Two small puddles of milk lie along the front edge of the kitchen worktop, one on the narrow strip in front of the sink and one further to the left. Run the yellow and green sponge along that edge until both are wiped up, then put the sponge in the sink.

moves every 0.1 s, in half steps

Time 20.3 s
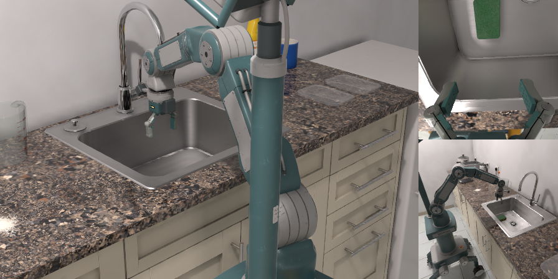C524 R467689678500600500573500569070

hold
hold
hold
hold
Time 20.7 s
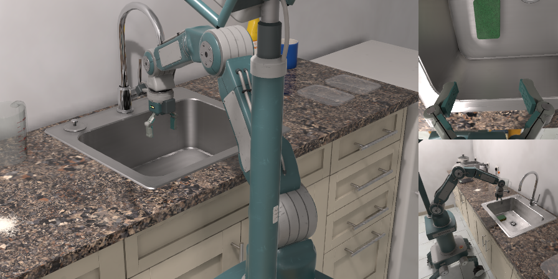C524 R467689678500600500573500569070

hold
hold
hold
hold
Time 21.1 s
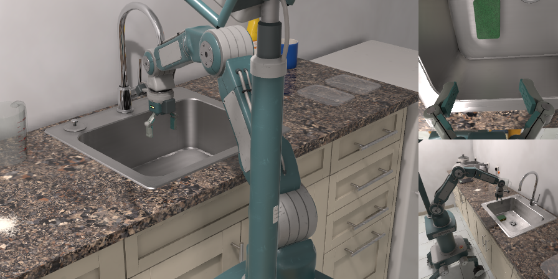C524 R467689678500600500573500569070

done
